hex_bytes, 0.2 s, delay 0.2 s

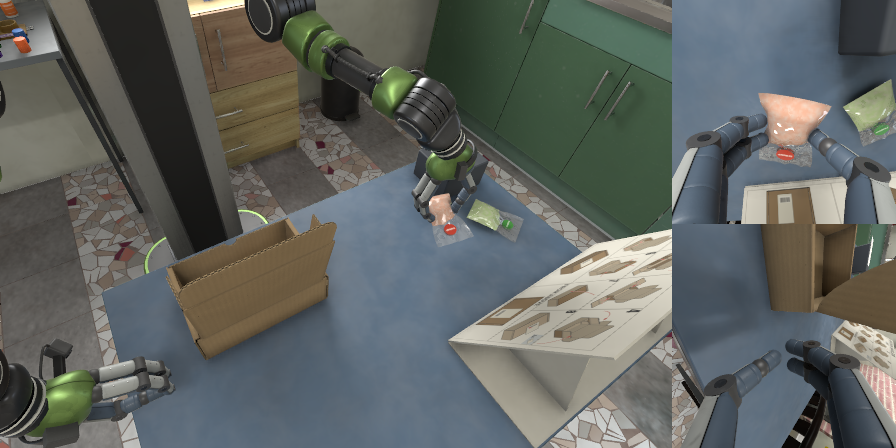R -230 565 170, 69 62 37, 52 -78 33, 4, tips 0 -11 145, 12 10 146, -12 10 146. L 228 566 519, 4 99 -13, 96 0 27, 41, tips 0 33 145, 12 -27 146, -12 -24 146. Base. Camera 640, 2 77 64, 100 -3 0

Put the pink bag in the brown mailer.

800800800800800800F6C80080080080080080080080080097168E6C4800800800CB0800800800800800800800800800800800800
